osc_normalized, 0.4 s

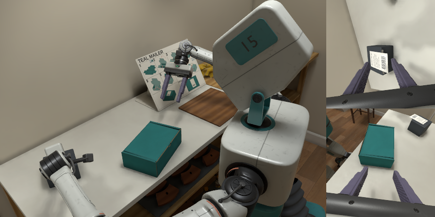R 514 -242 958, -4 71 -70, 100 6 0, 70. L 629 308 941, 58 -47 -66, -59 31 -74, 60. Base. Camera -58 747 1606, 45 -72 -52, -86 -50 -5

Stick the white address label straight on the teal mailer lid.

[0.000, 0.000, 0.000, 0.000, 0.000, 0.000, -0.10, 0.059, 0.095, -0.002, 0.069, -0.149, -0.020, 0.06, 0.000, 0.000, 0.000]
